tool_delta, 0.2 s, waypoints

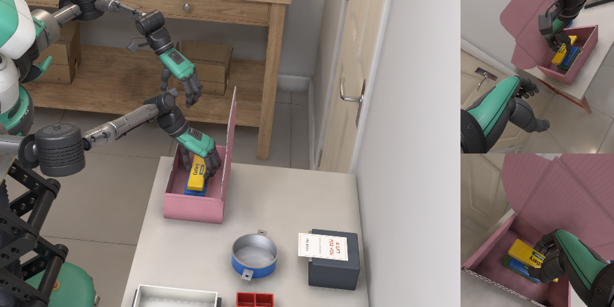R -18 1134 1421, -1 100 0, 100 1 -9, 35, tips 15 21 124, 21 71 125, 5 71 125, -13 71 122, -28 68 109. L -90 1063 1643, 0 100 0, -84 0 54, 67, tips 15 -6 125, 21 -88 125, 4 -88 125, -13 -88 121, -28 -90 109. Base. Camera 2095, 3 61 79, 100 -6 0

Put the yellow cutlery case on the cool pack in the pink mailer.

R501501524500500501485t500508498i500495499m500498499r500498500l500500500 L499500500500500500499t500500500i500500500m500501500r500500500l500501501 B500500500
